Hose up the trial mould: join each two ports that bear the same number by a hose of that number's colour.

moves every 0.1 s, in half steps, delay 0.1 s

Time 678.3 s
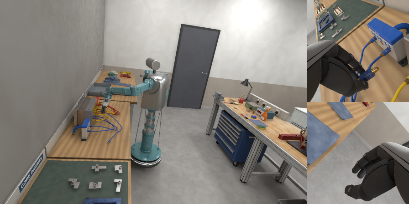C521 R484689920500600500485500599028t515525625i521569625m504568625e559646911 L399703654486599502487496599010t513467624i521442626m502443626e468635658

L472542509500488496500e447498532
L482524503
hold
hold
hold
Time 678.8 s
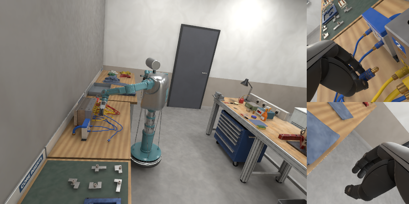C521 R484689920500600500485500599028t515525625i521569625m504568625e559646911 L394710655489599501480497598010t513467624i521442626m502443626e460635663

L479498497501500498500
L459496495500502496500
L449494496501502494500
L452494495500502496500
L465496496
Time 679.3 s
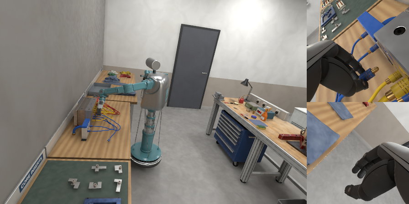C521 R484689920500600500486500599028t515525625i521569625m504568625e559646911 L386709655492600502481496598010t513467624i521442626m502443626e452636669

L476498498
L480498498500500500500
L479498500
L481500501500498500500
L479498504501496503500
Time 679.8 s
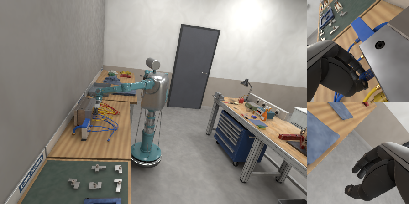C521 R484689920500600500485500599028t515525625i521569625m504568625e559646911 L380709654493600502481497598010t513467624i521442626m502443626e448637673

hold
L487496502
hold
hold
L489498503t508459480i499529486
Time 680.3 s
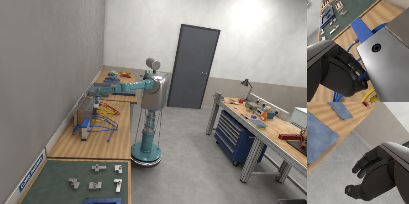C521 R484689920500600500485500599028t515525625i521569625m504568625e559646911 L379709654493600502479496598010t512467624i520442626m502443626e447637675

Lt506469488i499521491m503510495
Lt504488496i500505497m502500498
Lt503503500i501493499m501492499
Lt503505500i500492499m500491499
Lt504507500i500493499m501492500
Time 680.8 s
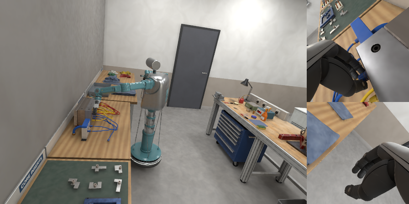C521 R484689920500600500486500599028t515525625i521569625m504568625e559646911 L378709654492600502480496598015t513468624i521438625m503438625e446637675

Li500496500m501495500
Lt500502500i500499500m501499500
L503500499m500501500
L511504497498502503500i500501500
L523508497497506510500t500499500
